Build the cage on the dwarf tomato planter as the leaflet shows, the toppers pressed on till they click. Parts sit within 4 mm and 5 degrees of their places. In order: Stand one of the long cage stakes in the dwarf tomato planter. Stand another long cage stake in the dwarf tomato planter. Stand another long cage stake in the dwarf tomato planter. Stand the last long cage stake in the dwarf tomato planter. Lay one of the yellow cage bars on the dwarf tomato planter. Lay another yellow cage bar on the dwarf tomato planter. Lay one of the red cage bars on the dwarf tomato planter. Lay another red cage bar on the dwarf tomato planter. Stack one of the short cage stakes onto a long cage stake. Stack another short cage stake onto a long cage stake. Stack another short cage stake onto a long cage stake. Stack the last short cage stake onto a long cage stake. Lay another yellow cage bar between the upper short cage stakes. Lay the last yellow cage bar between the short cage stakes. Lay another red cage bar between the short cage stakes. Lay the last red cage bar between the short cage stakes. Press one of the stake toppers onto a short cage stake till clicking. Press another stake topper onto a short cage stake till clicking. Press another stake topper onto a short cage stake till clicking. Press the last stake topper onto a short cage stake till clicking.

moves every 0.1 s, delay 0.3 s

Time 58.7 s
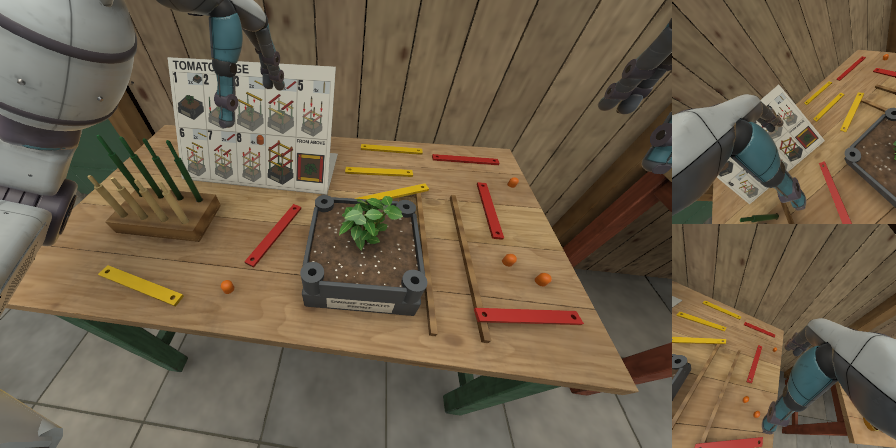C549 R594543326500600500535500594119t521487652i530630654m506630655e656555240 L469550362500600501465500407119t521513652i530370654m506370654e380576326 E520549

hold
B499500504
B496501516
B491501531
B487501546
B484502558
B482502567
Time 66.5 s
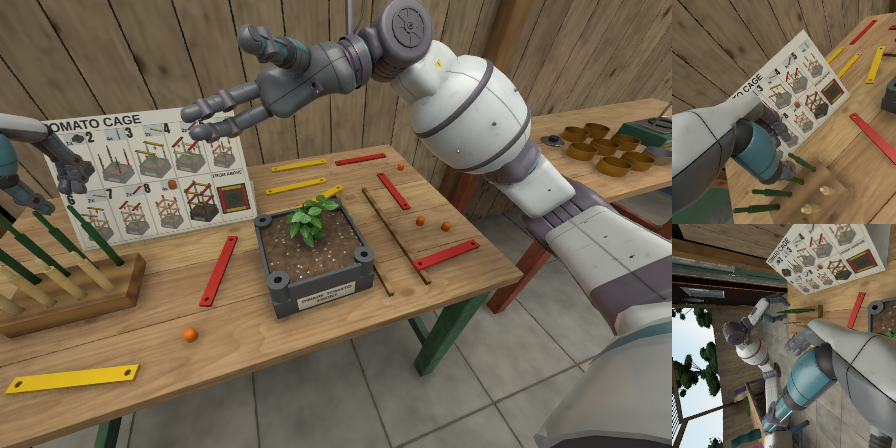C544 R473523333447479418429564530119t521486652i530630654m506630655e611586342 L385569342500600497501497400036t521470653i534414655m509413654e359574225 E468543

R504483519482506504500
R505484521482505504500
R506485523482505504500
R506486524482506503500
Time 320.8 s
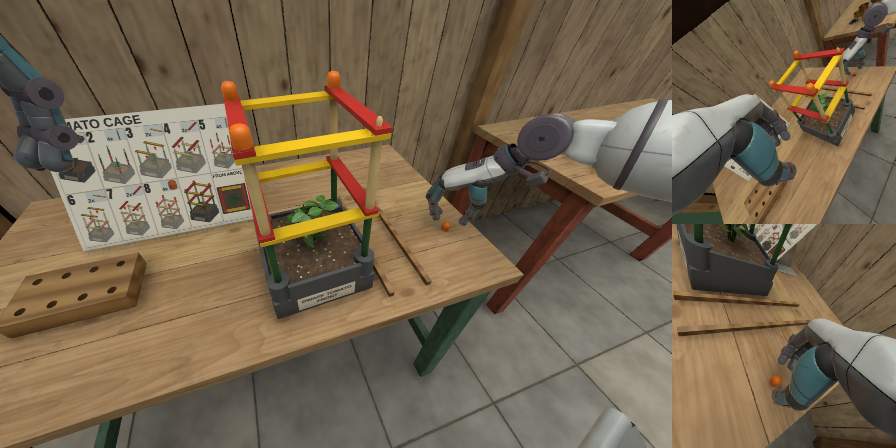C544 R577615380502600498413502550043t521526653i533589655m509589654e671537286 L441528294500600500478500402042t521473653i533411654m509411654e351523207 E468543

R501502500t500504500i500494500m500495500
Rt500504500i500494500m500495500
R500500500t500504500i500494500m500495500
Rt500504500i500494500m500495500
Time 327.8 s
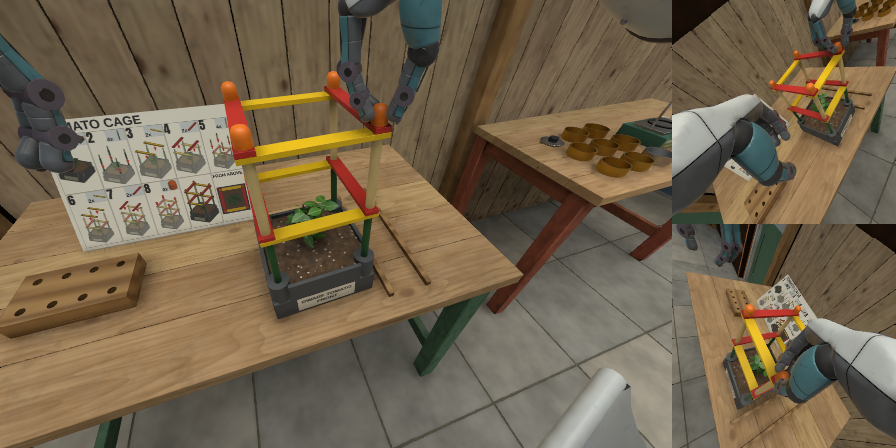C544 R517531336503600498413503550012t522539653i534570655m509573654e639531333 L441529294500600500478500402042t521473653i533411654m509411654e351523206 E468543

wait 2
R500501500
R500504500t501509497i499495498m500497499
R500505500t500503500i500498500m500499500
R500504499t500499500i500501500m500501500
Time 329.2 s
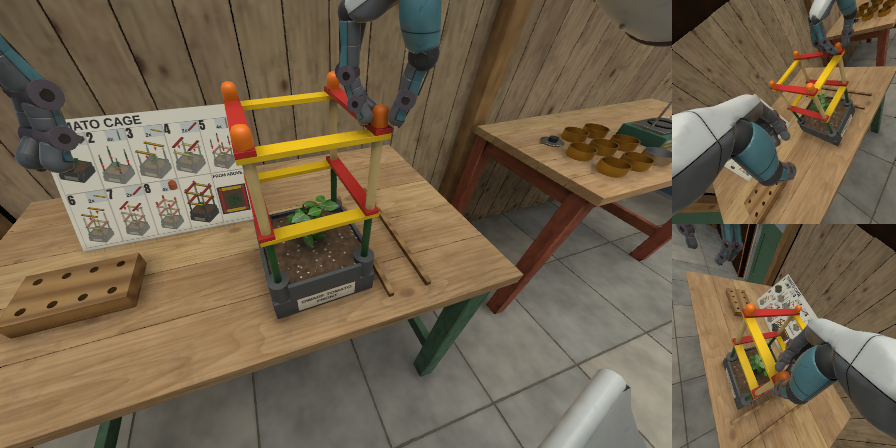C544 R517532337503600498413503550019t521536654i534574655m509577654e639531332 L441529294500600500478500402042t521473653i533411654m509411654e351523206 E468543

Rt500498500
R500499500m500501500
R500490500
R501479500
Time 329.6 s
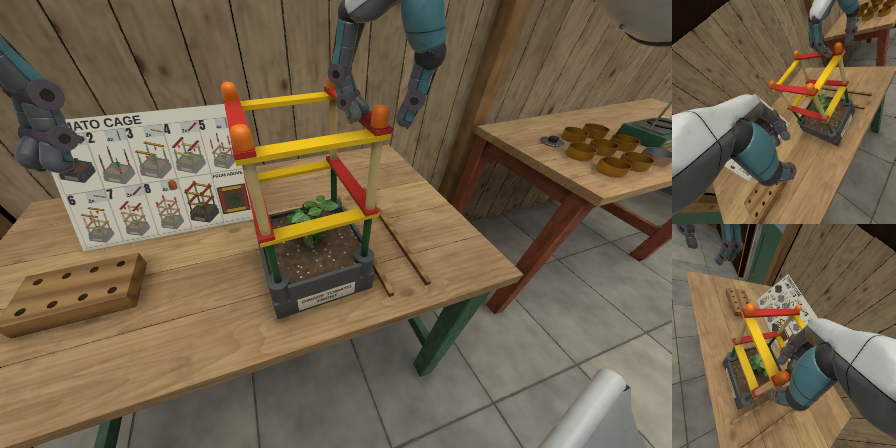C544 R517532337503600498413503550041t521526653i534588654m509588655e639531332 L441529294500600500478500402042t521473653i533411654m509411654e351523207 E468543

R506470501
R515467502e500489498
R530477503e516497485
R542491503
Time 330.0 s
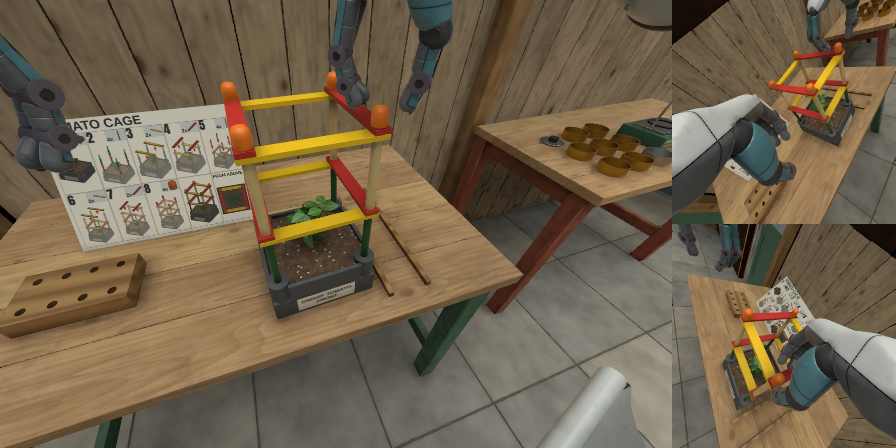C544 R518526336502600498413503550042t521526653i534589654m509589655e637530334 L441529294500600500478500402042t521473653i533411654m509411654e351523207 E468543

R548502504
R548507505
R545511504
R541512503
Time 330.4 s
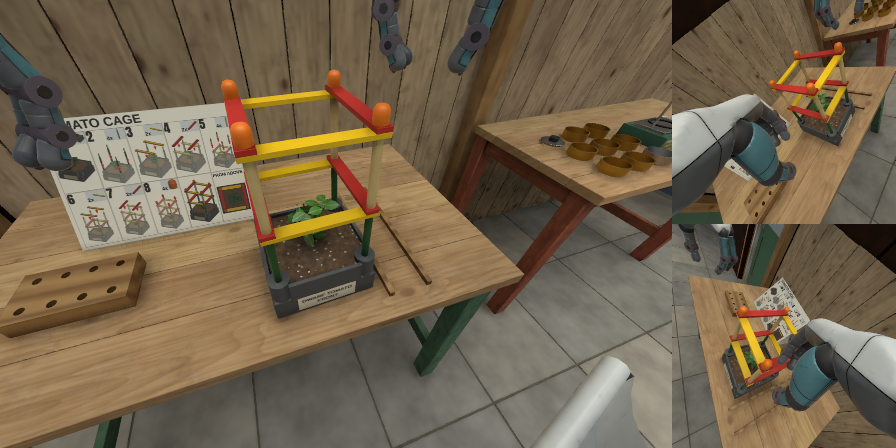C544 R532518338502600498413503550042t521527653i534589654m509589655e644529328 L441528294500600500478500402042t521473653i533411654m509411654e352522207 E468543

R532510503
R522507502
R511505502
hold
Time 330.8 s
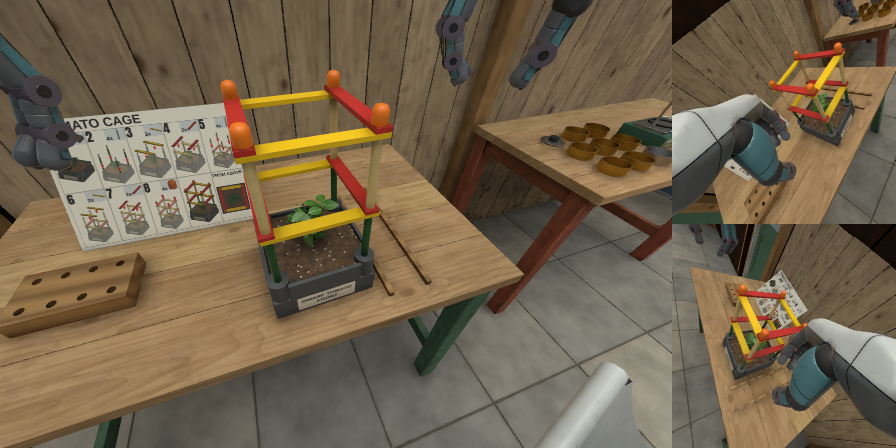C544 R550523339502600498413503550042t521527653i534589654m509589655e659535309 L441528294500600500478500402042t521473653i533411654m509411654e351522207 E468543

hold
hold
hold
hold
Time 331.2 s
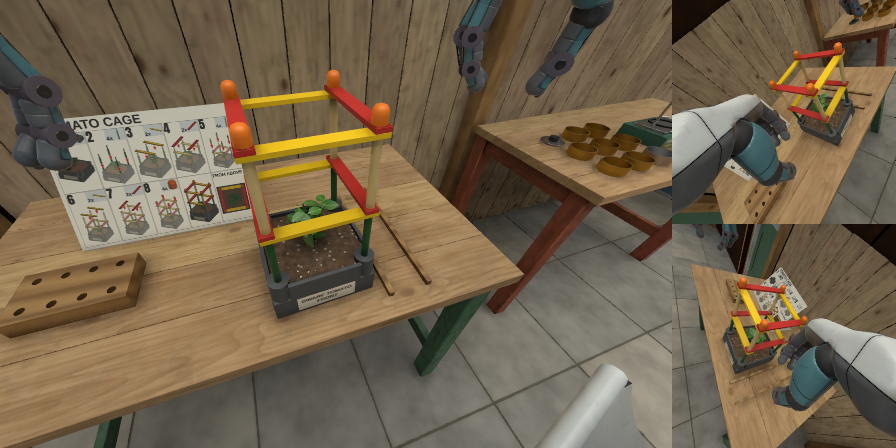C544 R555524340502600498413503550042t521527653i534589654m509589655e663537302 L441528294500600500478500402042t521473653i533411654m509411654e351522207 E468543

hold
hold
hold
hold
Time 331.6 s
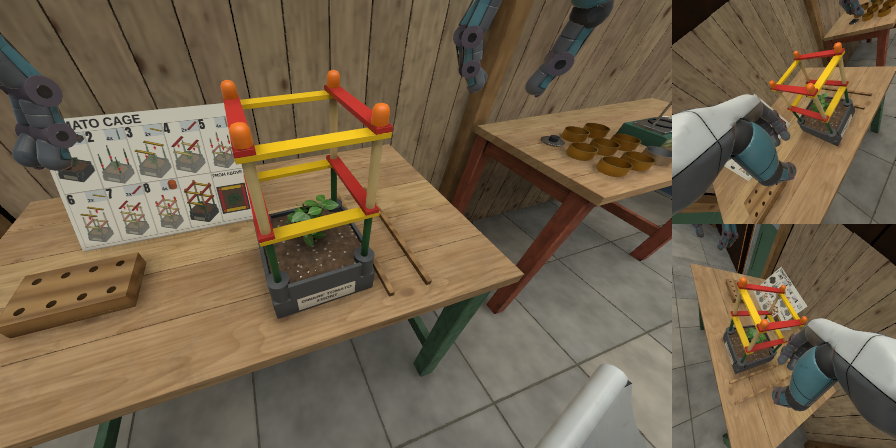C544 R555524340502600498413503550042t521527653i534589654m509589655e663536303 L441528294500600500478500402042t521473653i533411654m509411654e351522207 E468543

hold
hold
hold
hold
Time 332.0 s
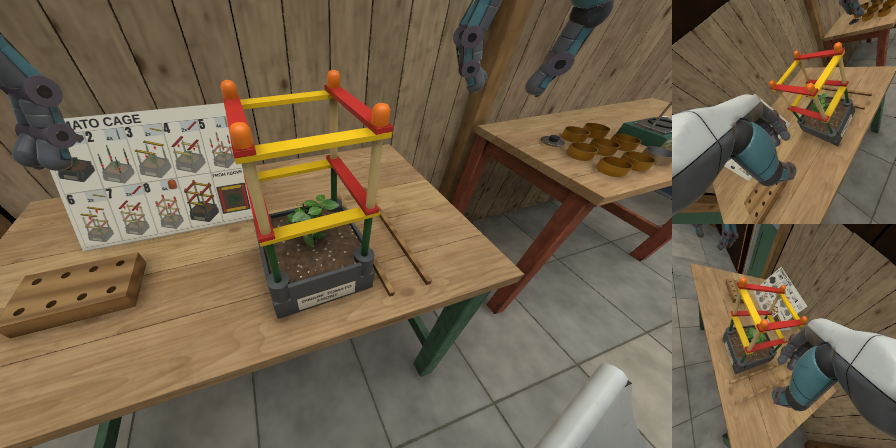C544 R555524340502600498413503550042t521527653i534589654m509589655e663536303 L441528294500600500478500402042t521473653i533411654m509411654e352522207 E468543

done
